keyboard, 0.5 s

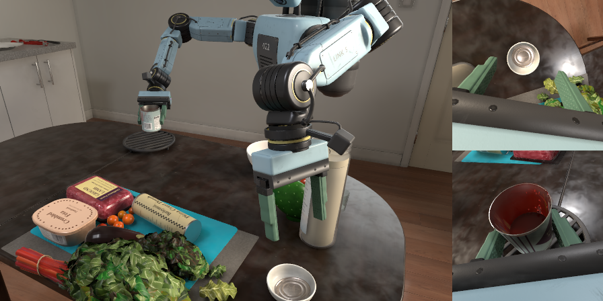R -256 395 1076, -1 47 -88, -100 0 1, 64. L 112 323 425, 13 96 -23, -85 -1 -52, 88. Camera 483, 0 43 90, 100 0 0

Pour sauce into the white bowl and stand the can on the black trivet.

R> a2 f8 w1 x10
